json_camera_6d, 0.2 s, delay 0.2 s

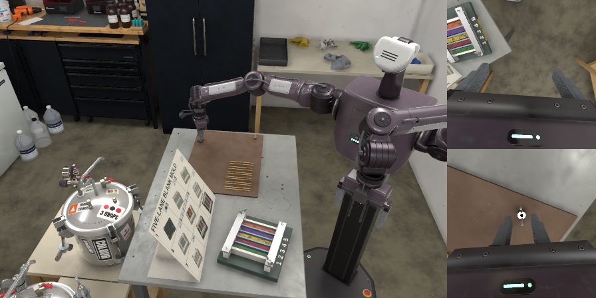R -121 -68 1871, 1 78 62, -30 -59 75, 32. L 374 176 993, 1 78 62, 76 40 -51, 110. Base. Camera 1162, -1 -78 -62
{"right": {"position": [-0.121, -0.068, 1.871], "rotation": [-0.952, 0.194, -0.235, -0.305, -0.592, 0.746], "gripper": 0.032}, "left": {"position": [0.374, 0.176, 0.993], "rotation": [0.652, -0.476, 0.590, 0.758, 0.402, -0.513], "gripper": 0.110}, "base": [0.000, 0.000, 0.000]}

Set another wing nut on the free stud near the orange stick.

{"right": {"position": [-0.120, -0.048, 1.887], "rotation": [-0.952, 0.194, -0.236, -0.306, -0.592, 0.746], "gripper": 0.032}, "left": {"position": [0.374, 0.176, 0.993], "rotation": [0.652, -0.475, 0.591, 0.758, 0.402, -0.513], "gripper": 0.110}, "base": [0.000, 0.000, 0.000]}
